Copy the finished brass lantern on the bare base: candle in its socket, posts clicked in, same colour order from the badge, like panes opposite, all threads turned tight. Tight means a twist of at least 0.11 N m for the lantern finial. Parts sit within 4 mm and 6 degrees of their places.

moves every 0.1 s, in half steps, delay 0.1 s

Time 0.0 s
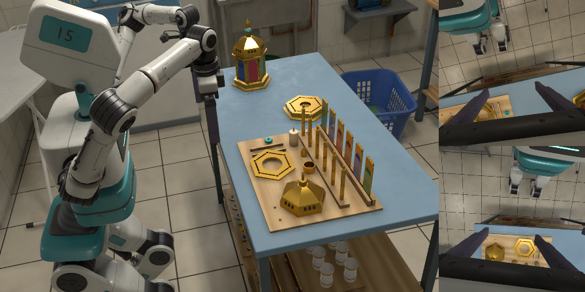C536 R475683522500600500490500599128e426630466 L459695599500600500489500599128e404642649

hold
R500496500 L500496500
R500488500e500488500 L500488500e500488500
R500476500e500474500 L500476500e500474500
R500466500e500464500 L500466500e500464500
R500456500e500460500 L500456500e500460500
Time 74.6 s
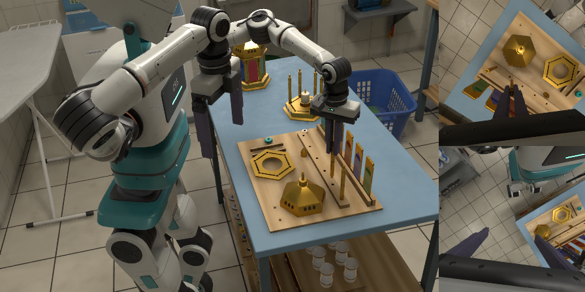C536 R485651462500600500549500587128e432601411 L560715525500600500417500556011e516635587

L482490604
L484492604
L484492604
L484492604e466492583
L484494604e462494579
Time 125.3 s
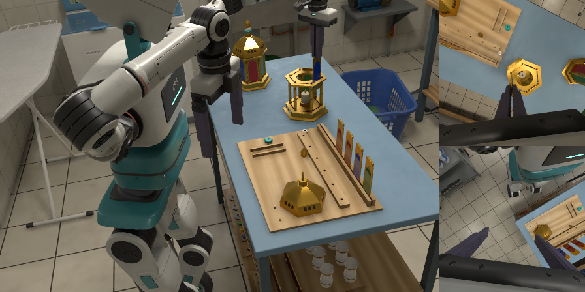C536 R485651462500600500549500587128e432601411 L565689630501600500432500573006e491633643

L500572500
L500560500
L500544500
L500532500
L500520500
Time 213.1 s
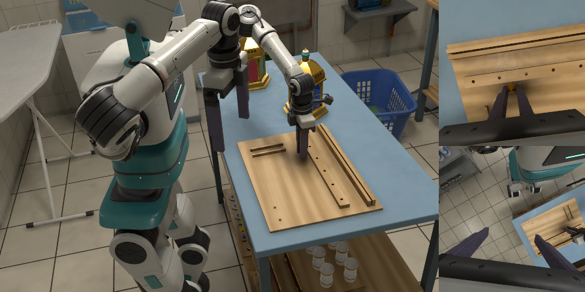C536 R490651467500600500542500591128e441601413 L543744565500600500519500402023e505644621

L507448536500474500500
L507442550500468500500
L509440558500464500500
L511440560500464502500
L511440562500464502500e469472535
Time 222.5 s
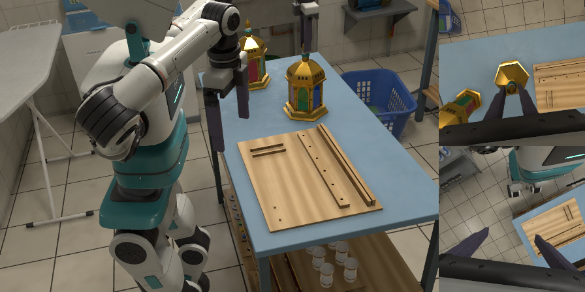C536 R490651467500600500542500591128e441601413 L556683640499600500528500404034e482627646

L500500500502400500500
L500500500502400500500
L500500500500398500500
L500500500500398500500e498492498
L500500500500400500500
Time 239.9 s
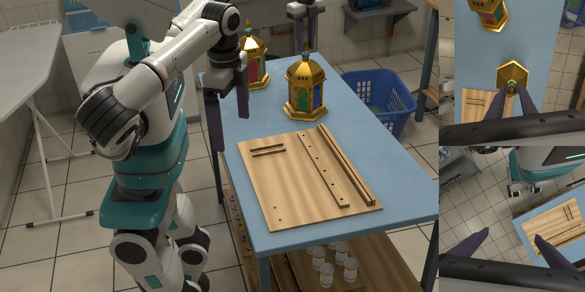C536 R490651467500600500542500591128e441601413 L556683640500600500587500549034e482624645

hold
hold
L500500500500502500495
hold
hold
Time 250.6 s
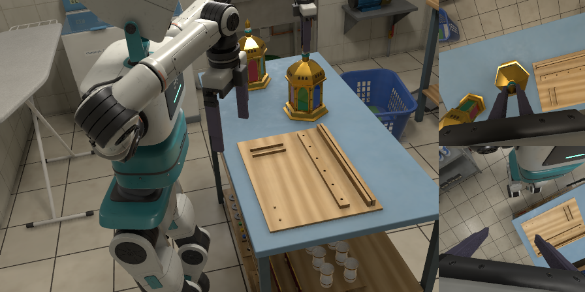C536 R489651467500600500542500591128e441601413 L556683640501600500498500400022e482627647

L500514500500602502500
L500514500500602502500
L500514500500604502500
L500514500500604502500
L500514500500604502500e500504502
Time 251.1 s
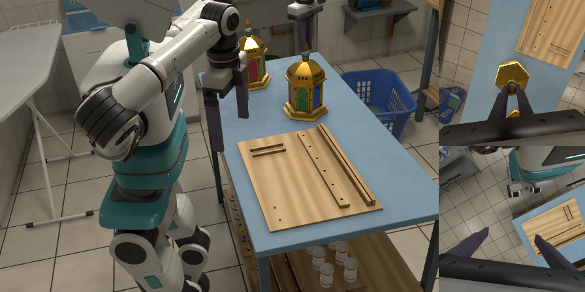C536 R490651467500600500542500591128e441601413 L556683640501600500416501446022e482629647

L500514500500602502500
L500514500500602502500
L500512500500604502500
L500512500500600502500
L500512500500582502500
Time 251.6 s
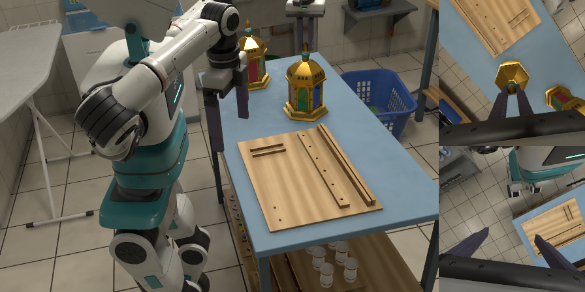C536 R490651467500600500542500591128e441601413 L556683640501600500408500539022e482630647

L500512500500558502500e500500500
L500512500500532502500
hold
hold
L500512500500528502500
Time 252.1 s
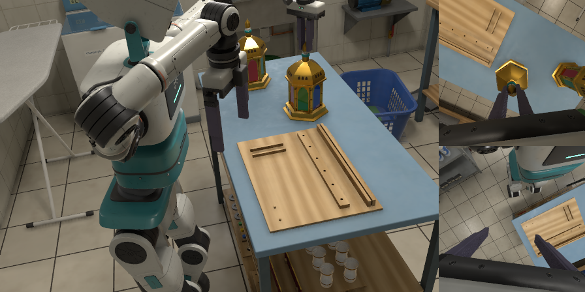C536 R490651467500600500542500591128e441601413 L556683640500600500428500569022e482630647

L500512500500550502500
L500512500500536502500
hold
L500512500500504500500
hold
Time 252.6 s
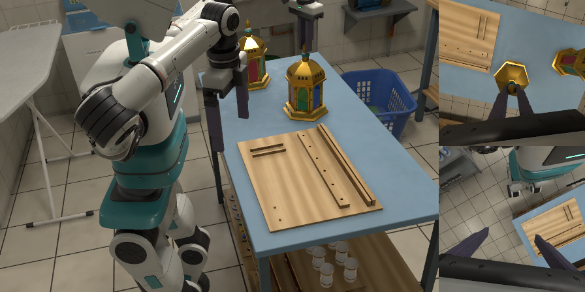C536 R490651467500600500542500591128e441601413 L556684640500600501446499584023e483630647

hold
L500512500498522502500
L500512500498540502500
L500512500500530502500
hold
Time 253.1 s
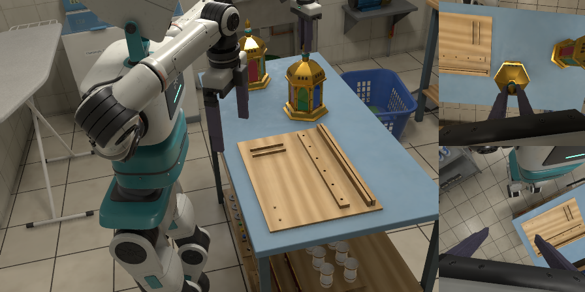C536 R490651467500600500542500591128e441601413 L556684640500600500459500591023e483631647

hold
L500510500500514500500
L500510500500526500500
L502510500498518500500
hold
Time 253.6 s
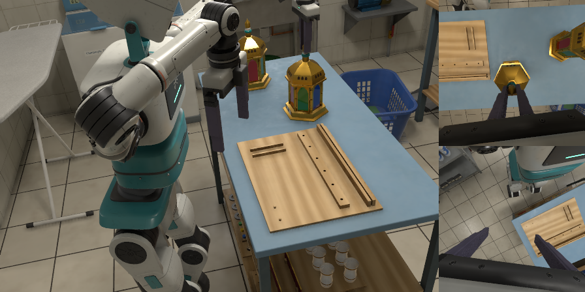C536 R490651467500600500542500591128e441601413 L556684640500600501473499596023e482631647

hold
L500504502500502502500
L500502502500502502516
L502500500
hold
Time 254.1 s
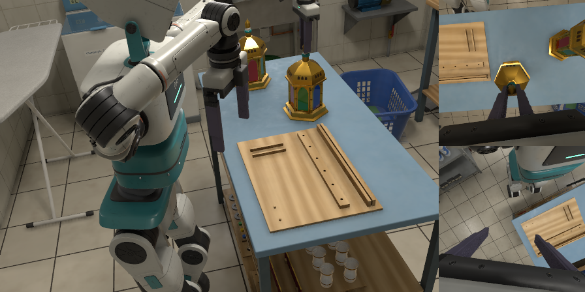C536 R490651467500600500542500591128e441601413 L556684640500600500475500597023e483631647

L500500500
hold
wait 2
L500488500
L500472500
L500446498
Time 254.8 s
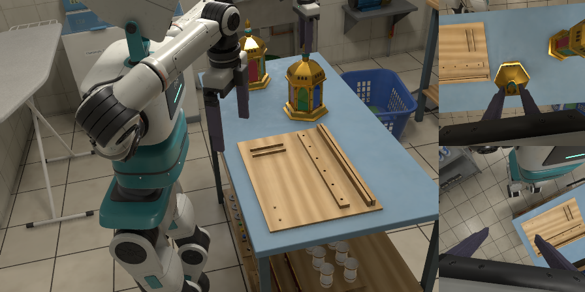C536 R490651467500600500542500591128e441601413 L556683640499600500475500597039e483631647

L492428496
L462438483500490500500e472476511
L429458472500480500500e447488535
L411478464500474500500
L407492460500470500500
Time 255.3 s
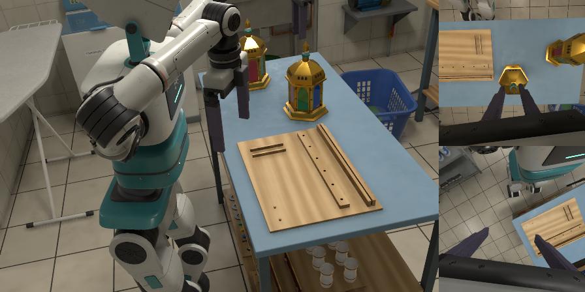C536 R490651467500600500542500591128e441601413 L548668636500600500468500595039e478625649

L411498460500470502500
L419500466498474502500
L441500475498480502500
L464500485498488502500
L484502492498494502500
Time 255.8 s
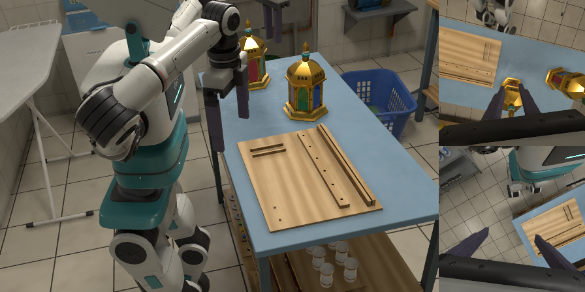C536 R490651467500600500542500591128e441601413 L526666627501600501445500584039e465631658

hold
L500500498
hold
L500500500
hold
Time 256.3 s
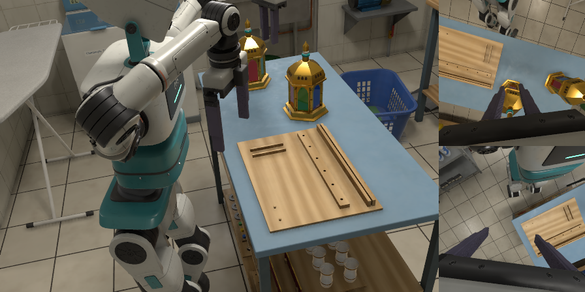C536 R490651467500600500542500591128e441601413 L524666626500600500443500582039e464631659

hold
hold
hold
hold
hold
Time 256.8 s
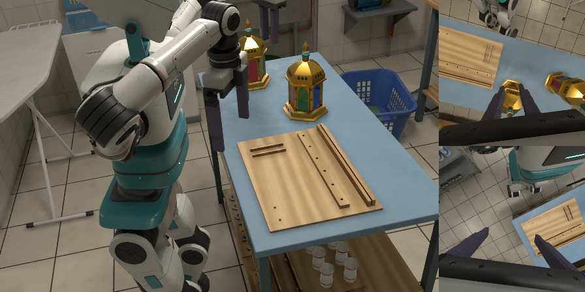C536 R490651467500600500542500591128e441601413 L524666626500600500443500582039e464631659

done
